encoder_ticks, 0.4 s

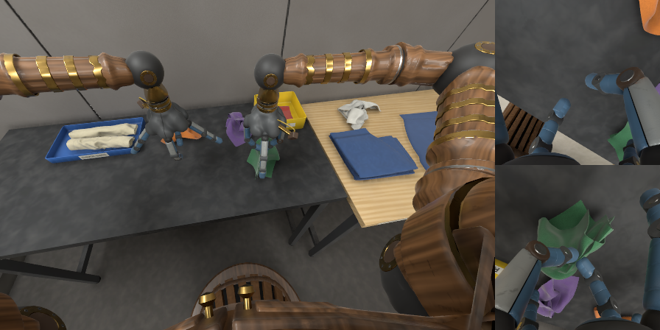R joints 47 96 -92 124 94 -84 -1, 553 -145 118, 0 1 -100, 21 98 1, 1, tips 0 -11 175, 116 0 177, 1 9 174, -116 0 177. L joints 45 103 -96 118 -81 79 72, 589 149 131, 0 0 -100, 100 0 0, 40, tips 0 30 179, 146 0 158, 0 -30 179, -144 0 160. Torso joints 264. Base. Head -10 54. Camera 109 -13 649, 58 -10 -81, -17 -99 0
2584,3141,999,3462,3112,1090,2039,1,0,-11,175,116,0,177,1,9,174,-116,0,177,2562,3221,959,3396,1122,2946,2866,40,0,30,179,146,0,158,0,-30,179,-144,0,160,264,0,0,2048,1936,2662

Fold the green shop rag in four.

2592,3167,1031,3450,3152,1076,2133,0,0,-4,171,116,0,177,0,0,167,-116,0,177,2562,3222,961,3396,1124,2947,2865,39,0,29,179,146,0,158,0,-30,179,-146,0,157,263,0,0,2048,1936,2662
